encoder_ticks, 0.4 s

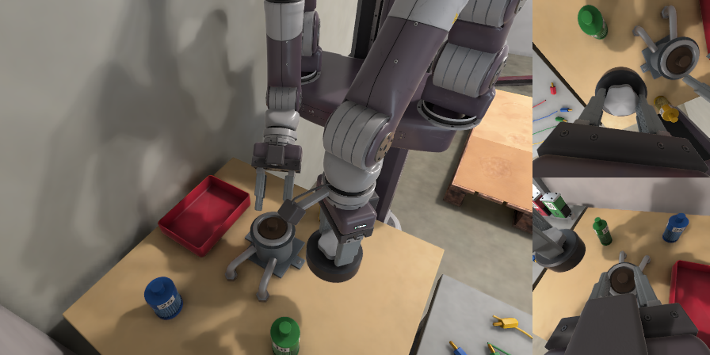R joints -23 1 56 117 0 -45 -1, 425 -38 136, 72 30 -62, 39 -92 1, 44. L joints -11 24 17 96 1 43 148, 459 110 169, 0 -1 -100, -67 -75 1, 53. Torso joints 610. Base. Camera 758 195 625, -57 -42 -71, -54 84 -5
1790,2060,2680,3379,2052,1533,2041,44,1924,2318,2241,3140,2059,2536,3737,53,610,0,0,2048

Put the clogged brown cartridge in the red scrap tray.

1789,2135,2701,3306,2052,1509,2042,44,1924,2317,2241,3141,2060,2537,3737,44,610,0,0,2048
